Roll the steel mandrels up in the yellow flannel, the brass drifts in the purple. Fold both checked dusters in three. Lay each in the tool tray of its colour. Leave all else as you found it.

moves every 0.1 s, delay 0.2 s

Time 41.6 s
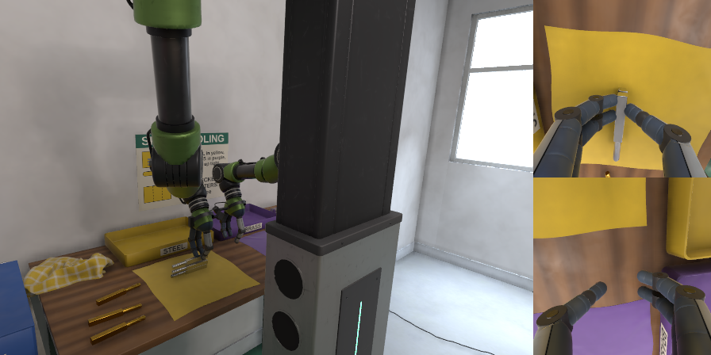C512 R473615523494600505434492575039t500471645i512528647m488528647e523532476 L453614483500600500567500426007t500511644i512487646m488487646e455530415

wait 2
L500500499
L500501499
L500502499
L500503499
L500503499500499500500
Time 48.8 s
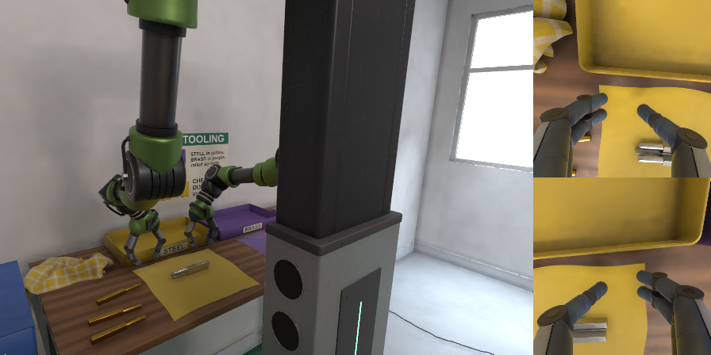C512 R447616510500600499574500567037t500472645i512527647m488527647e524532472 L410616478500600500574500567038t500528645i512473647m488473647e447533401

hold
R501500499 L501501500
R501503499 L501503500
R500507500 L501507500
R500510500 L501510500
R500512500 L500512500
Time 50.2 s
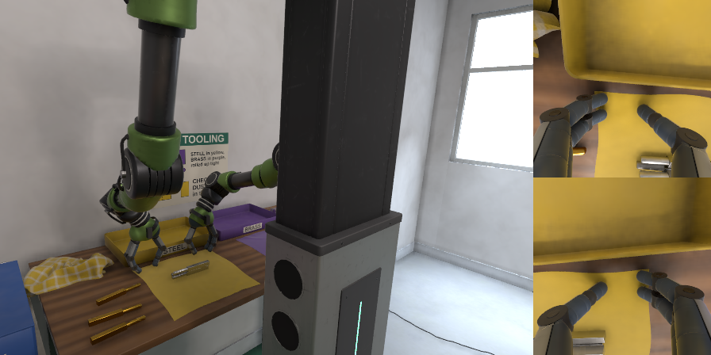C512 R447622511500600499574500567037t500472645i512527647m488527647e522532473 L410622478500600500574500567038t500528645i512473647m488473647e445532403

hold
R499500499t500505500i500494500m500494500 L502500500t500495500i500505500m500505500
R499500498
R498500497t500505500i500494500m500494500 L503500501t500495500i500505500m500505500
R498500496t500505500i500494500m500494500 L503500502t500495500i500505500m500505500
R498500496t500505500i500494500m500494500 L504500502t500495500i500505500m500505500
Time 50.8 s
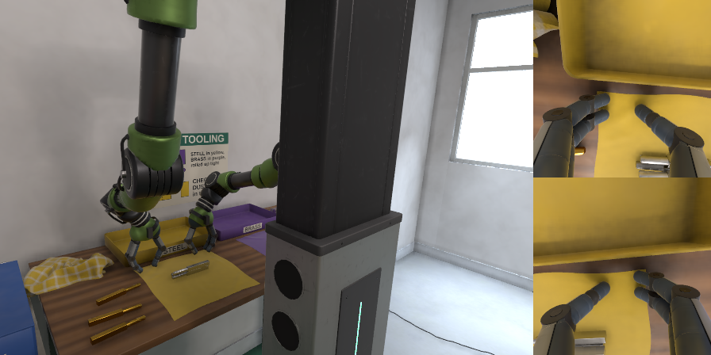C512 R447622510500600500574500567027t500477645i512522647m488521647e522532473 L410622479500600500574500567030t500524645i512477647m488477647e445532403

R498500497t500505500i500494500m500494500 L503500502t500495500i500505500m500505500
R498500497t500505500i500494500m500494500 L503500502t500495500i500505500m500505500
R498500497t500505500i500494500m500494500 L503500502t500495500i500505500m500505500
R498500497t500505500i500494500m500494500 L503500502t500495500i500505500m500505500
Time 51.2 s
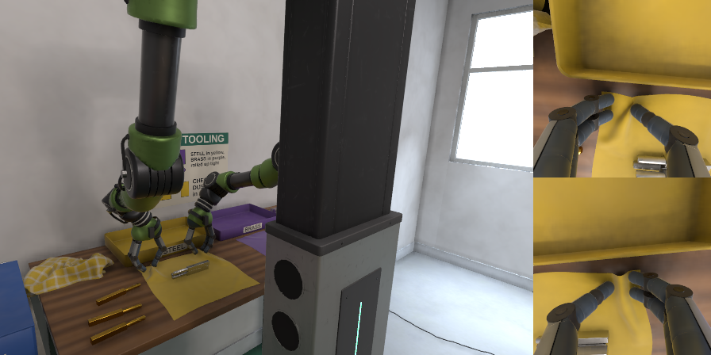C512 R446622510500600500574500567015t500483645i512515647m488515647e521532473 L411622479500600500574500567018t500518645i512483647m488483647e445532404

R498500497t500505500i500494500m500494500 L503500502t500495500i500505500m500505500
R498500497t500505500i500495500m500494500 L503500501t500495500i500505500m500505500
R498500497t500505500i500495500m500494500 L503500501t500495500i500505500m500505500
Rt500505500i500495500m500494500 Lt500495500i500505500m500505500
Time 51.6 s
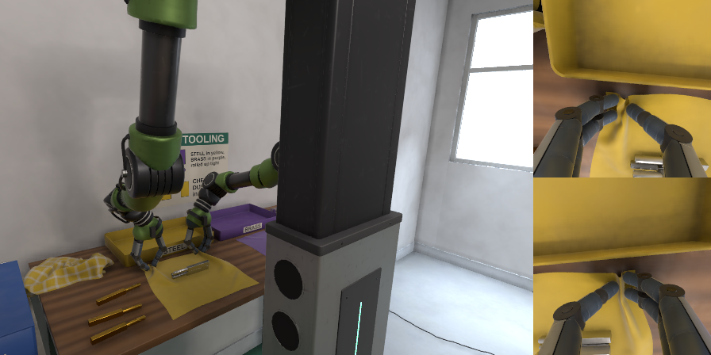C512 R445622509500600500574500567002t500489645i512508647m488508647e521531473 L412622480500600500574500567007t500513645i512489647m488488647e445532404

Rt500505500i500495500m500494500 Lt500495500i500505500m500505500
R500500499t500505500i500494500 Lt500494500i500505500m500506500
Rt500505498i500495498m500495498 Lt500494500i500505500m500506500
Rt500516492i500487494m500487494 L500501499t500499500i500506500m500506500
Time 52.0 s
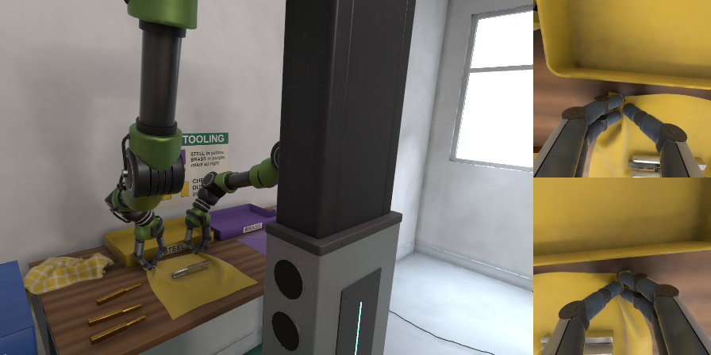C512 R444622508500600499574500567000t500491647i512505648m488504648e521531473 L413622481500600500574500567000t500509646i512494647m488494647e445532404

Rt500525486i500480489m500480489 Lt500493497i500504498m500505498
Rt500528484i500478488m500478488 Lt500483491i500511494m500513493
Rt500527484 Lt500474485i500517490m500519489
Lt500473484i500518490m500521489
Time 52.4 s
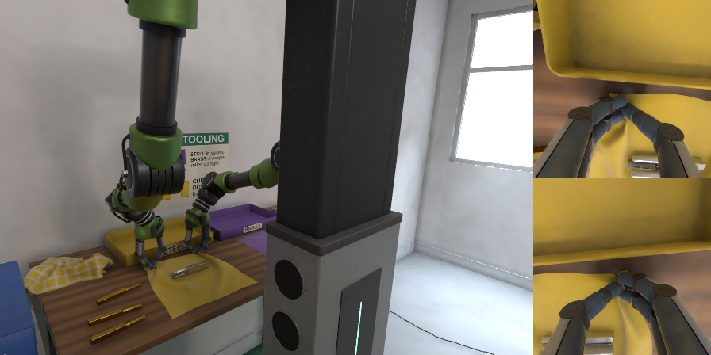C512 R444622508500600499574500567000t500492646i512504647m488502647e521531473 L413622481500600500574500567000t500507646i512498646m488497647e445532404

Lm500520489
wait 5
R502500500501500500500
hold
hold
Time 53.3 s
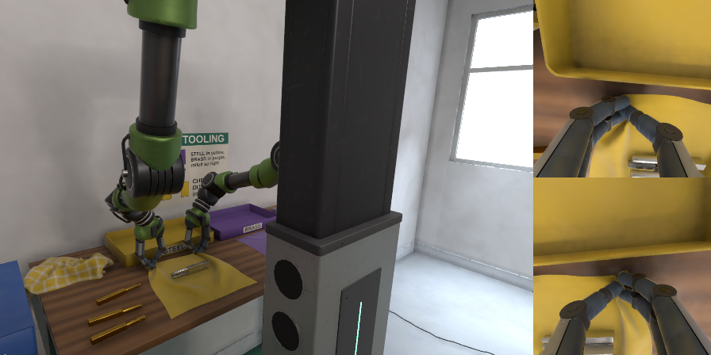C512 R444622508500600499574500567000t500492646i512503647m488501647e521531473 L413622481500600500574500567000t500505645i512501645m488497647e445532404

hold
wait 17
R502498499 L501498498
R503495498 L502495497
R504490497 L503491496
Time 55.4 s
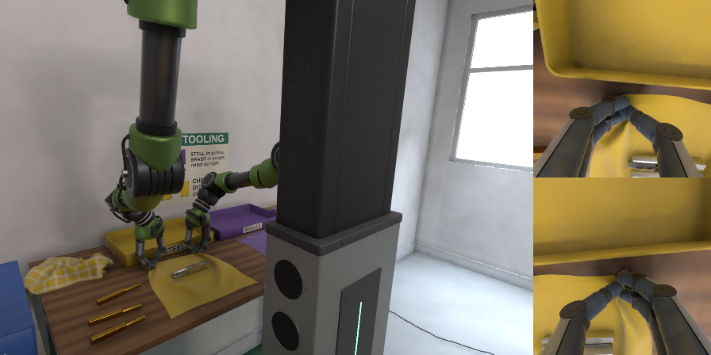C512 R444622508500600500574500567000t500492646i512503647m488501647e521532473 L413622481500600500574500567000t500505645i512501645m488497647e445532404

R505487496 L504487494
R505485496 L504486494
R505487495 L503486494
R504489496 L503489496
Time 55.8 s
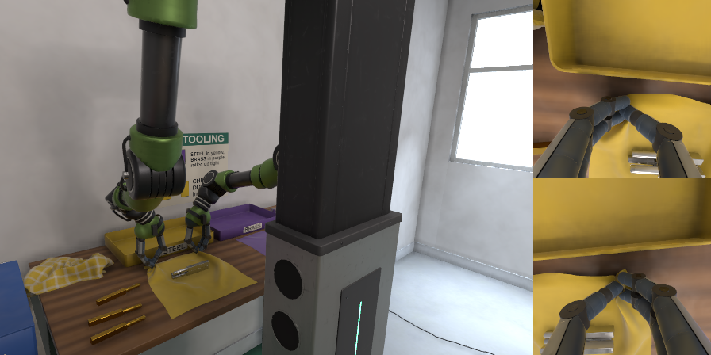C512 R445619507500600500574500567000t500492646i512503647m488501647e524532471 L414620480500600500574500567000t500505645i512501645m488497647e447533401

R503492498 L502492497
R502495499
hold
hold
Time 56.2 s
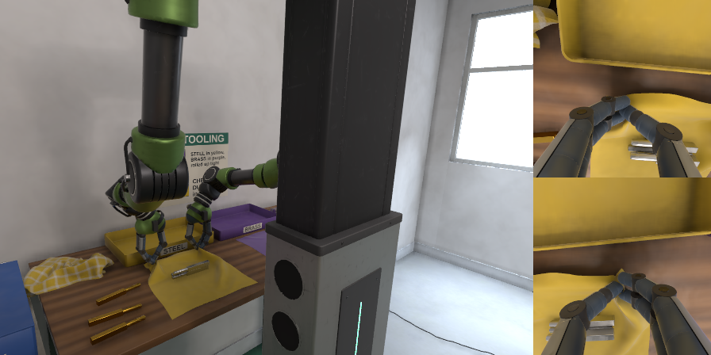C512 R446616506500600500574500567000t500492646i512503647m488501647e525533469 L414616479500600500574500567000t500505645i512501645m488497647e449533400

L500499498
hold
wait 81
R503496498501500501500 L501496497501500502500
R506492496503500503500 L504492494503500503500
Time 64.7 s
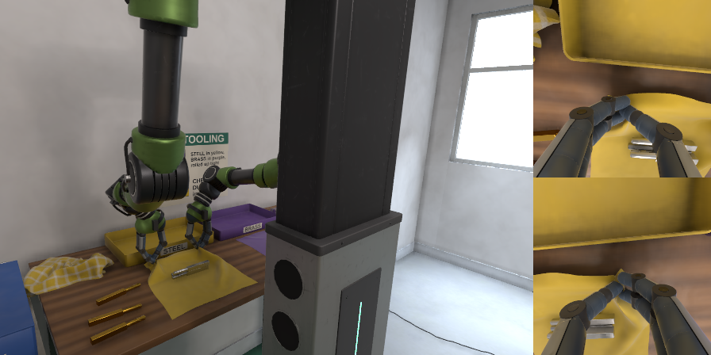C512 R446616506500600500574500567000t500492646i512503647m488501647e525533469 L415616478500600500574500567000t500505645i512501645m488497647e449533399

R509488493505500504500 L507487490505500505500
R512484490507500506500 L511484486506500506500
R515484488507500507500 L513484484507500507500
R516485487508500507500 L513485483508500508500
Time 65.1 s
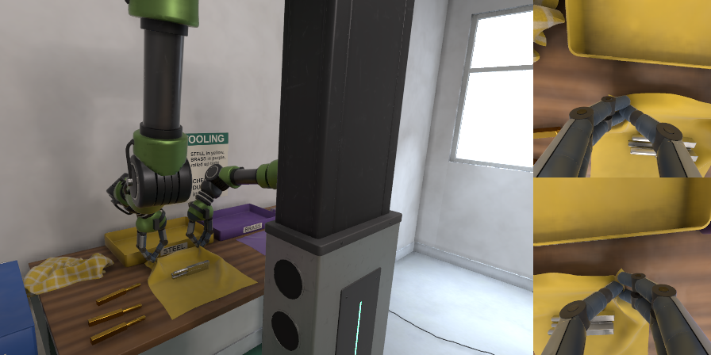C512 R447613505496600504574500567000t500492646i512503647m488501647e531534465 L416613477496600504574500567000t500505645i512501645m488497647e453535394

R516487486508500507500 L514488483508500508500
R517489485508500507500 L514490482508500508500
R517491484508501508500 L515492482508500508500
R517493483509500508500 L515493481508500508500
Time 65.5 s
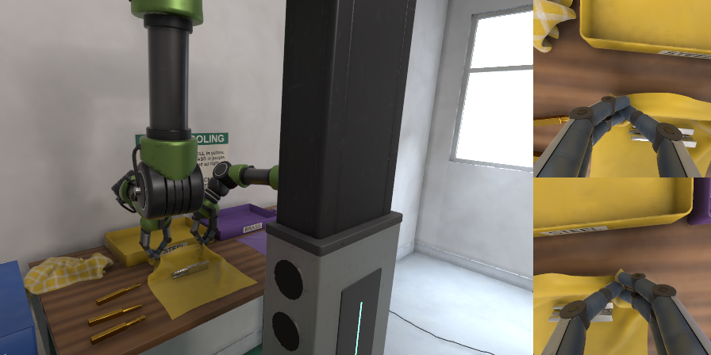C512 R452609500489599512574500567000t500492646i512503647m488501647e541535458 L420609472489598513574500567000t500505645i512501645m488497647e461535383

R517495483509500508500 L515495481508500508500
R518497483509500508500 L515497482508500508500
R517500484508500507500 L515500482508500508500
R517503485508500507500 L515503483508500508500
